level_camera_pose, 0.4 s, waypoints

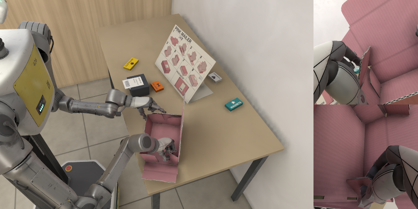R 67 1049 579, 39 88 -28, 59 0 81, 0, tips 18 42 121, 20 56 122, 7 50 65, -11 47 60. L -6 991 788, 58 80 -12, -81 58 -3, 71, tips 9 11 133, 16 -105 136, 7 -47 80, -11 -43 72. Base. Camera 1884, 0 75 66, 100 0 0
R517762395539588472559500581000t500500500i500500500m500500500r500500500 L499748447558580488419558497071t500500500i500500500m500500500r500500500 B500500500

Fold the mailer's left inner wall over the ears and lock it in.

R517765394538588472559500581000t504528486i506476481m500499503 L504750443539591486410541516068t500500501i502504501
